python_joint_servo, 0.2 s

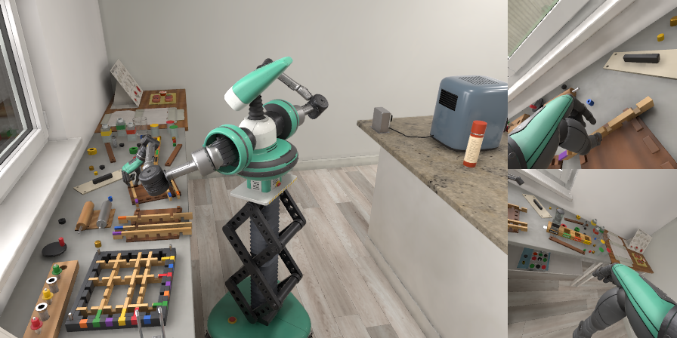R joints 108 106 -65 123 -77 88 -169, 319 -398 332, 1 1 -100, 99 17 1, 96, tips 15 -12 123, 21 106 124, 4 106 125, -13 107 122, -28 104 102. L joints 63 45 -65 99 33 -103 96, 538 264 65, 0 1 -100, -58 -82 -1, 8, tips 15 -30 124, 15 -63 125, 6 -44 74, -10 -40 66, -22 -39 59. Torso joints 342. Base. Camera -834 1364 962, 48 -76 -44, -85 -53 -1
right.servo_j([1.886, 1.852, -1.138, 2.154, -1.342, 1.542, -2.953])
right.gripper.move(0.096)
right.move_thumb(0.015, -0.012, 0.123)
right.move_index(0.021, 0.106, 0.124)
right.move_middle(0.004, 0.106, 0.125)
right.move_ring(-0.013, 0.107, 0.122)
right.move_little(-0.028, 0.104, 0.102)
left.servo_j([1.105, 0.789, -1.135, 1.720, 0.579, -1.792, 1.677])
left.gripper.move(0.008)
left.move_thumb(0.015, -0.030, 0.124)
left.move_index(0.015, -0.063, 0.125)
left.move_middle(0.006, -0.044, 0.074)
left.move_ring(-0.010, -0.040, 0.066)
left.move_little(-0.022, -0.039, 0.059)
torso.move(0.342)
base.move(0.000, 0.000, 0.000)

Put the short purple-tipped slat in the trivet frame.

left.servo_j([1.080, 0.790, -1.143, 1.716, 0.563, -1.769, 1.690])
left.move_thumb(0.015, -0.031, 0.124)
left.move_index(0.015, -0.064, 0.125)
left.move_ring(-0.010, -0.039, 0.066)
left.move_little(-0.021, -0.039, 0.059)
